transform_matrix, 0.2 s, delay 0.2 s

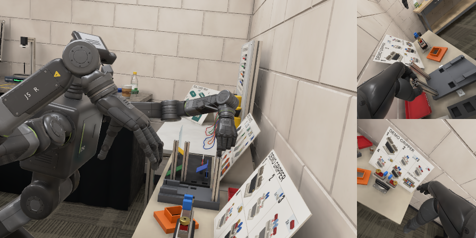R 362 -449 296, 0 0 -100, 100 0 0, 96, tips 15 -12 123, 21 106 124, 4 106 125, -13 107 122, -28 104 102. L 578 70 168, 0 -7 -100, -2 100 -7, 5, tips 15 -34 124, 16 -64 126, 6 -45 62, -10 -43 56, -22 -42 51. Base. Camera 511 -1090 524, -8 98 -20, 99 10 10
right matrix: 0.000 1.000 -0.002 0.362 1.000 0.000 0.002 -0.449 0.002 -0.002 -1.000 0.296; gripper: 0.096; thumb: 0.015 -0.012 0.123; index: 0.021 0.106 0.124; middle: 0.004 0.106 0.125; ring: -0.013 0.107 0.122; little: -0.028 0.104 0.102
left matrix: -1.000 -0.021 -0.002 0.578 -0.021 0.997 -0.069 0.070 0.003 -0.069 -0.998 0.168; gripper: 0.005; thumb: 0.015 -0.034 0.124; index: 0.016 -0.064 0.126; middle: 0.006 -0.045 0.062; ring: -0.010 -0.043 0.056; little: -0.022 -0.042 0.051
base: 0.000 0.000 0.000

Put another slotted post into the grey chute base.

right matrix: 0.000 1.000 -0.002 0.362 1.000 0.000 0.003 -0.449 0.003 -0.002 -1.000 0.296
left matrix: -1.000 -0.021 -0.002 0.578 -0.021 0.997 -0.069 0.069 0.003 -0.069 -0.998 0.167; gripper: 0.010; thumb: 0.015 -0.030 0.124; index: 0.015 -0.068 0.126; little: -0.021 -0.041 0.051
